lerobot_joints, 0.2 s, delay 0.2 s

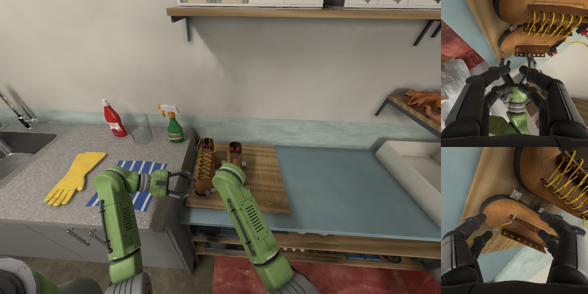R joints -31 -26 83 58 15 -103 28, 545 3 133, 56 -1 -83, 70 54 47, 90, tips 18 -56 147, 18 51 147, -18 52 147, -18 -51 147. L joints 25 -14 46 93 119 -136 -138, 484 148 195, 34 -82 -46, 83 3 56, 14, tips 18 15 147, 18 -15 147, -18 -15 147, -18 15 147. Torso joints 670. Base. Camera 115 15 725, 74 4 -67, 6 -100 1
{"right_j1.pos": -31.2, "right_j2.pos": -26.1, "right_j3.pos": 83.0, "right_j4.pos": 58.4, "right_j5.pos": 15.1, "right_j6.pos": -103.4, "right_j7.pos": 28.1, "right_grip.pos": 72, "right_thumb_x.pos": 18.4, "right_thumb_y.pos": -55.7, "right_thumb_z.pos": 146.7, "right_index_x.pos": 18.4, "right_index_y.pos": 50.5, "right_index_z.pos": 146.6, "right_middle_x.pos": -18.4, "right_middle_y.pos": 52.3, "right_middle_z.pos": 147.0, "right_ring_x.pos": -18.4, "right_ring_y.pos": -50.7, "right_ring_z.pos": 146.7, "left_j1.pos": 25.2, "left_j2.pos": -14.0, "left_j3.pos": 45.9, "left_j4.pos": 92.6, "left_j5.pos": 119.2, "left_j6.pos": -136.3, "left_j7.pos": -137.6, "left_grip.pos": 11, "left_thumb_x.pos": 18.4, "left_thumb_y.pos": 15.0, "left_thumb_z.pos": 146.9, "left_index_x.pos": 18.4, "left_index_y.pos": -14.9, "left_index_z.pos": 146.8, "left_middle_x.pos": -18.4, "left_middle_y.pos": -14.6, "left_middle_z.pos": 146.7, "left_ring_x.pos": -18.4, "left_ring_y.pos": 14.6, "left_ring_z.pos": 146.7, "t1.pos": 670.0, "forward.pos": 0.0, "left.pos": 0.0, "turn_left.pos": 0.0}

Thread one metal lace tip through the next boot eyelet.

{"right_j1.pos": -31.1, "right_j2.pos": -26.3, "right_j3.pos": 82.8, "right_j4.pos": 60.1, "right_j5.pos": 15.9, "right_j6.pos": -104.9, "right_j7.pos": 5.1, "right_grip.pos": 48, "right_thumb_x.pos": 18.4, "right_thumb_y.pos": -42.9, "right_thumb_z.pos": 146.7, "right_index_x.pos": 18.4, "right_index_y.pos": 31.5, "right_index_z.pos": 146.7, "right_middle_x.pos": -18.4, "right_middle_y.pos": 34.4, "right_middle_z.pos": 147.0, "right_ring_x.pos": -18.4, "right_ring_y.pos": -32.1, "right_ring_z.pos": 146.7, "left_j1.pos": 25.2, "left_j2.pos": -14.0, "left_j3.pos": 45.9, "left_j4.pos": 92.6, "left_j5.pos": 119.2, "left_j6.pos": -136.3, "left_j7.pos": -137.6, "left_grip.pos": 11, "left_thumb_x.pos": 18.4, "left_thumb_y.pos": 14.5, "left_thumb_z.pos": 146.6, "left_index_x.pos": 18.4, "left_index_y.pos": -15.4, "left_index_z.pos": 146.2, "left_middle_x.pos": -18.4, "left_middle_y.pos": -14.8, "left_middle_z.pos": 146.8, "left_ring_x.pos": -18.4, "left_ring_y.pos": 14.8, "left_ring_z.pos": 146.7, "t1.pos": 670.0, "forward.pos": 0.1, "left.pos": -0.1, "turn_left.pos": 0.0}
